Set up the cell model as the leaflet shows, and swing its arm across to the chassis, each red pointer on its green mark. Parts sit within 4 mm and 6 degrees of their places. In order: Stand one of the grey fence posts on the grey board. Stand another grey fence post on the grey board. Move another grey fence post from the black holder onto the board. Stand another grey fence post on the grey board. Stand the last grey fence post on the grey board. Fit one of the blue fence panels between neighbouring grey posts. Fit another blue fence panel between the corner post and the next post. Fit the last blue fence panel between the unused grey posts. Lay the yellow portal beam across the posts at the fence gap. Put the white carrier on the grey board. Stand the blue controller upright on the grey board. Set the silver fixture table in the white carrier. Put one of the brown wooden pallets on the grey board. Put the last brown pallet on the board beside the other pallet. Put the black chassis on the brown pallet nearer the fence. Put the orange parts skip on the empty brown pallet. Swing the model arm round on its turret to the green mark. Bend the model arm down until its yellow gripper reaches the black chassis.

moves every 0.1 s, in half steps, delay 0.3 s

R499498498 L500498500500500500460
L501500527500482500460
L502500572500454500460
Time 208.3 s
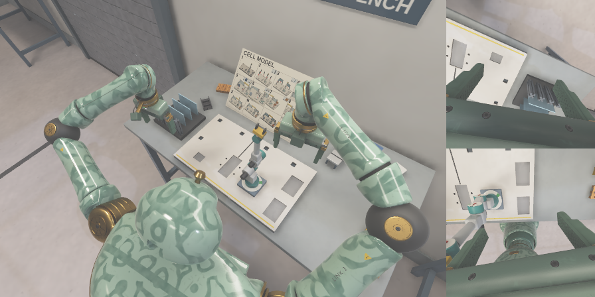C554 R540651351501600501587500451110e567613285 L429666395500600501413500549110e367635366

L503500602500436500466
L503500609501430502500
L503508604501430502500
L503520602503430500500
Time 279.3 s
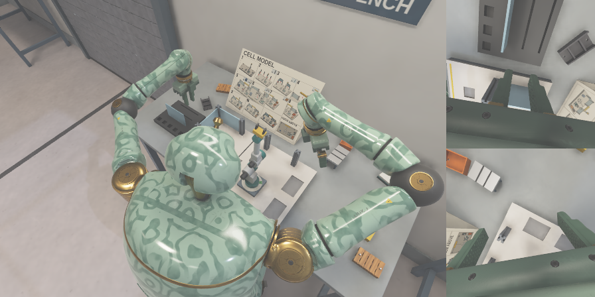C554 R569677370531595500499500400110e594626310 L443694456498600498565503576026e395657409

L459536509500500503500
L487526503
L498508501
hold
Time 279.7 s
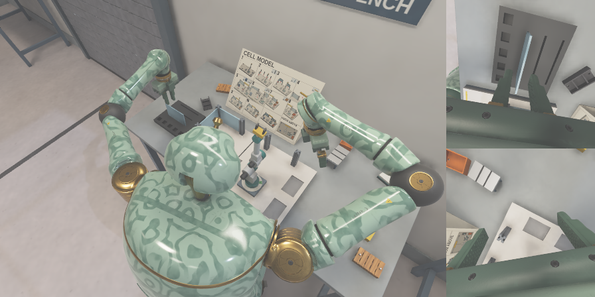C554 R569677370531595500499500400110e594626310 L422698461497600496565505576026e384660405

hold
hold
hold
hold
L503500498
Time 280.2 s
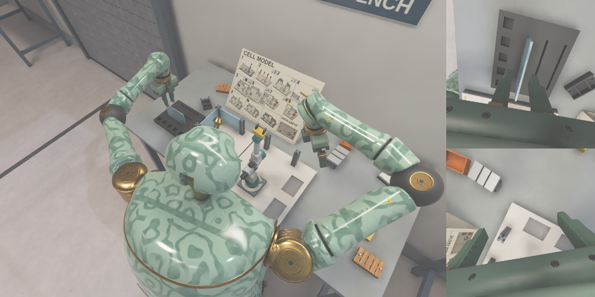C554 R569677370531595500499500400110e594626310 L422700461496600496565505576026e384661404

hold
hold
L499498498
hold
L502510499
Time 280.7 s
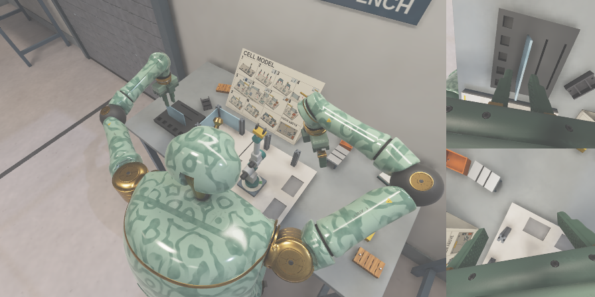C554 R569677370531595500499500400110e594626310 L422700461496600496565505576026e384661405

L506532495
L508550494502500499500
L503554498
L499554498
L499554498500500500500e502534496
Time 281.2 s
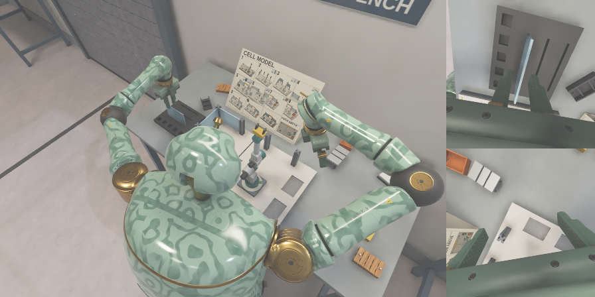C554 R569677370531595500499500400110e594626310 L423705460496600496565505576026e384663404

L499546498e502528496
L500528500
L500514500500500500474
L500506497
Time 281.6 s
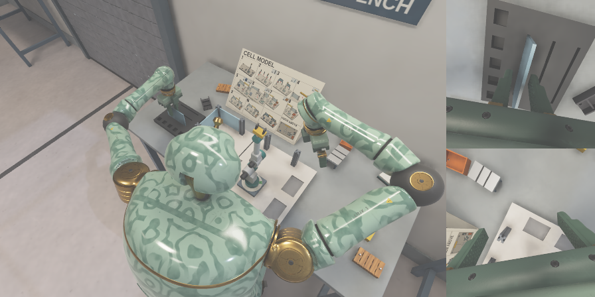C554 R569677370531595500499500400110e594625310 L423717460497600496565505576026e383670403

L500502497
hold
hold
hold
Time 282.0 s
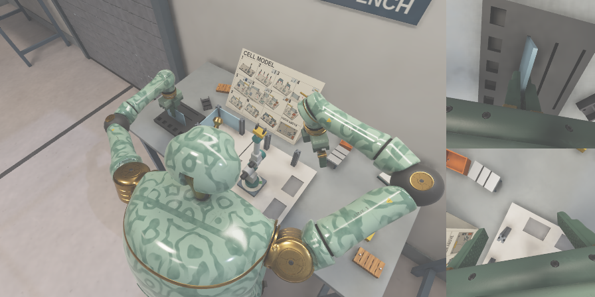C554 R569677370531595500499500400110e594625310 L423721460497600496565505576003e384672403

hold
R520500457 L500458500
R538500415 L501414502
R546498396 L506384498503500500500
R544498400 L511378494
R536500416498500501500 L531390484
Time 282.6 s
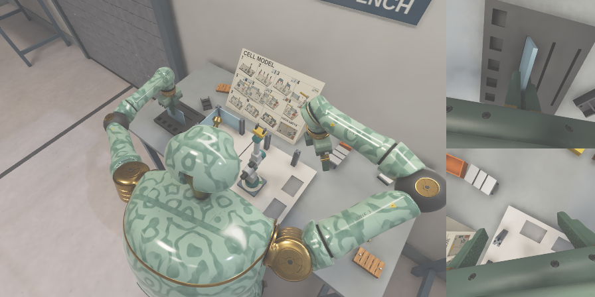C554 R572677364531595500499500400110e596626306 L423715461497600496565505576003e383670403

R528500435 L558406470500500500500
R518500461 L585436457503500500500
L602468446
L608488444
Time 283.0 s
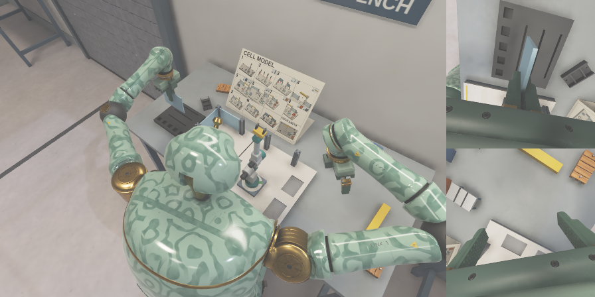C554 R581677344531595501499501400110e602631283 L428690458497600498565504576003e386658405

L610496443500500500500
L612496438
L612496438502500499500
L611496441
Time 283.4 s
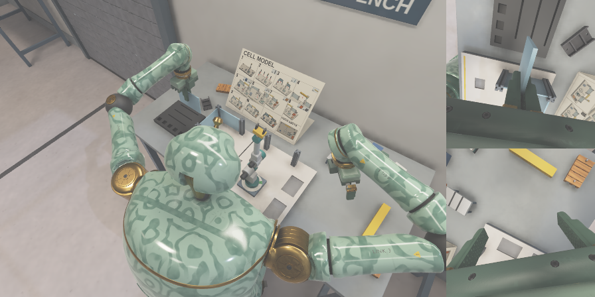C554 R583677341531595500499500400110e602633278 L450684447496600500565503576003e394651408

L611496441
L613496440502502499500
L612496438e593492499
L610496440502500499500
